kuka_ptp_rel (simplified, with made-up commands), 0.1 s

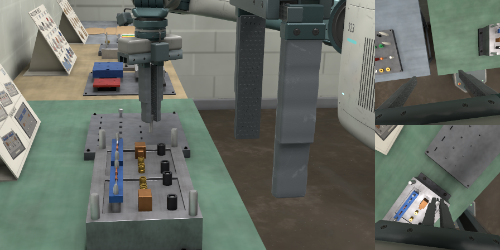R joints 97 40 -87 120 -82 94 -39, 507 -166 117, 0 0 -100, -87 -49 0, 12. L joints 126 76 -96 107 -72 115 -145, 446 504 278, 0 0 -100, 0 -100 0, 128. Torso joints 664. Base. Camera 570 937 435, -12 -95 -29, -99 12 1

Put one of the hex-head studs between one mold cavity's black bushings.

R: PTP_REL {A1 0.27, A2 -2.51, A3 -0.54, A4 -0.28, A5 -0.01, A6 -0.71, A7 2.16}
R: GRIP(0.0)
L: PTP_REL {A1 -0.04, A2 0.05, A3 -0.02, A4 0.09, A5 -0.03, A6 -0.07, A7 0.01}
